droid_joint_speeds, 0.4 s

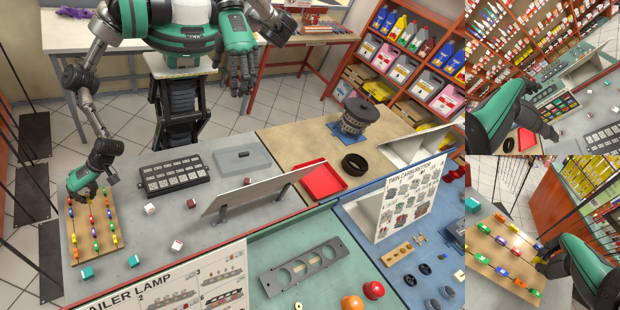R joints 2 38 -7 95 1 -94 93, 397 -468 83, -1 0 -100, 7 -100 0, 4, tips 15 37 125, 23 56 126, 6 55 126, -10 40 61, -21 39 55. L joints 97 0 -59 76 52 -108 61, 492 -85 554, 0 0 -100, -100 0 0, 96, tips 15 12 123, 21 -106 124, 4 -106 125, -13 -107 122, -28 -104 102. Torso joints 441. Base. Camera 940 -365 871, -52 43 -74, 45 87 19

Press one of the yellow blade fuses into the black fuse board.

[-0.84, 0.53, -0.02, 1.02, 0.25, 0.76, -0.67, 1.00, 0.000, 0.000, 0.000, 0.000, 0.000, 0.000, 0.000, 0.000, 0.000, 0.000, 0.002, -0.007, -0.003, 0.003, -0.007, 0.00, -0.01, 0.00, -0.02, 0.00, 0.01, -0.01, 0.00, 0.000, 0.000, 0.000, 0.000, 0.000, 0.000, 0.000, 0.000, 0.000, 0.000, 0.000, 0.000, 0.000, 0.000, 0.000, 0.000, 0.000, 0.000, 0.000]
